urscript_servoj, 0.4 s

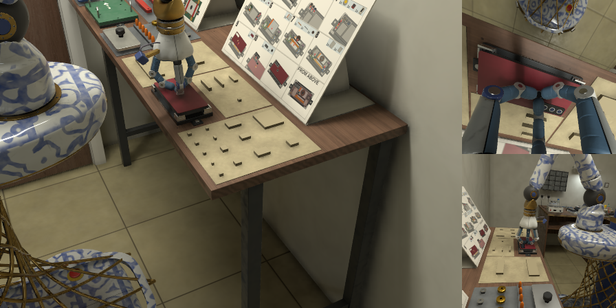R joints -5 28 2 131 -4 21 -70, 400 35 828, 0 -1 -100, 17 98 -1, 9, tips 0 -12 132, 11 6 132, -11 6 132. Torso joints 526. Base. Camera 36 -980 1436, 36 72 -60, 89 -45 -2
servoj([-0.0831, 0.4852, 0.0310, 2.2833, -0.0696, 0.3710, -1.2219])
rq_move(239)
set_thumb([0.000, -0.012, 0.132])
set_index([0.011, 0.006, 0.132])
set_middle([-0.011, 0.006, 0.132])
set_torso([0.526])
set_base([0.000, 0.000, 0.0000])

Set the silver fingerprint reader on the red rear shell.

rq_move(238)
set_thumb([0.000, -0.013, 0.132])
set_index([0.012, 0.006, 0.132])
set_middle([-0.012, 0.006, 0.132])
set_base([0.000, 0.000, -0.0005])
